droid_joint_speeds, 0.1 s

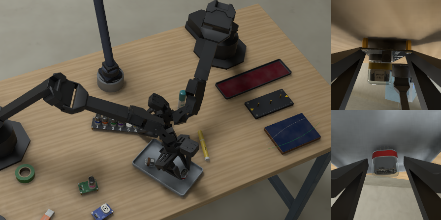R joints 54 45 65 -26 42 46, 485 7 31, 53 22 -82, -38 92 0, 44. L joints 51 36 96 68 57 -120, 243 -13 17, -48 -65 -59, 80 -59 0, 49. Camera 1204 -659 1577, -49 38 -78, 54 84 7

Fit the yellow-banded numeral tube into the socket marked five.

[0.05, -0.52, 0.31, 0.15, 0.12, -0.19, 0.31, 0.00, 0.00, 0.00, 0.00, 0.00, 0.00, 0.33]
